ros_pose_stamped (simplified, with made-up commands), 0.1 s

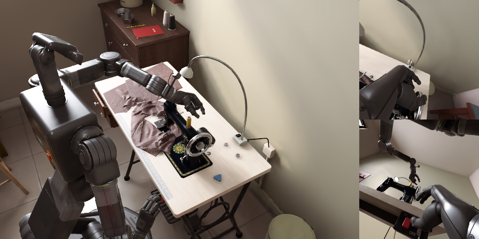R 214 -224 742, 96 28 -5, 5 2 100, 44, tips 14 18 125, 24 77 126, 6 76 125, -10 41 66, -22 39 60. L 498 -182 1087, 8 -84 -54, -93 -25 26, 18, tips 16 -24 124, 15 -70 125, 7 -44 74, -9 -40 66, -22 -39 60. Base. Camera -205 -904 1967, 47 57 -67, 77 -63 0
right_pose: {position: {x: 0.2143, y: -0.2239, z: 0.7418}, orientation: {x: 0.434, y: 0.579, z: 0.550, w: 0.416}}
right_gripper: {position: 0.0436}
right_thumb: {thumb_x: 0.0143, thumb_y: 0.0177, thumb_z: 0.1245}
right_index: {index_x: 0.0237, index_y: 0.0765, index_z: 0.1257}
right_middle: {middle_x: 0.0064, middle_y: 0.0761, middle_z: 0.1253}
right_ring: {ring_x: -0.0096, ring_y: 0.0406, ring_z: 0.0659}
right_little: {little_x: -0.0217, little_y: 0.0393, little_z: 0.0597}
left_pose: {position: {x: 0.4981, y: -0.1816, z: 1.0868}, orientation: {x: 0.734, y: -0.483, z: 0.297, w: 0.373}}
left_gripper: {position: 0.0183}
left_thumb: {thumb_x: 0.0156, thumb_y: -0.0235, thumb_z: 0.1241}
left_index: {index_x: 0.0153, index_y: -0.0701, index_z: 0.1255}
left_middle: {middle_x: 0.0066, middle_y: -0.0436, middle_z: 0.0739}
left_ring: {ring_x: -0.0095, ring_y: -0.0399, ring_z: 0.0662}
left_little: {little_x: -0.0216, little_y: -0.0391, little_z: 0.0596}
base: {forward: 0.0000, left: 0.0000, turn_left: 0.000}

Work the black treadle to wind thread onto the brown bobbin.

right_pose: {position: {x: 0.2121, y: -0.2247, z: 0.7416}, orientation: {x: 0.434, y: 0.580, z: 0.550, w: 0.416}}
right_gripper: {position: 0.0433}
right_thumb: {thumb_x: 0.0146, thumb_y: 0.0182, thumb_z: 0.1245}
right_index: {index_x: 0.0241, index_y: 0.0768, index_z: 0.1257}
right_middle: {middle_x: 0.0064, middle_y: 0.0767, middle_z: 0.1253}
right_ring: {ring_x: -0.0096, ring_y: 0.0406, ring_z: 0.0660}
right_little: {little_x: -0.0215, little_y: 0.0392, little_z: 0.0592}
left_pose: {position: {x: 0.4983, y: -0.1814, z: 1.0867}, orientation: {x: 0.734, y: -0.483, z: 0.297, w: 0.374}}
left_gripper: {position: 0.0185}
left_thumb: {thumb_x: 0.0156, thumb_y: -0.0232, thumb_z: 0.1240}
left_index: {index_x: 0.0152, index_y: -0.0705, index_z: 0.1253}
left_middle: {middle_x: 0.0066, middle_y: -0.0437, middle_z: 0.0741}
left_ring: {ring_x: -0.0095, ring_y: -0.0400, ring_z: 0.0659}
left_little: {little_x: -0.0211, little_y: -0.0399, little_z: 0.0591}
base: {forward: -0.0001, left: -0.0001, turn_left: 0.000}
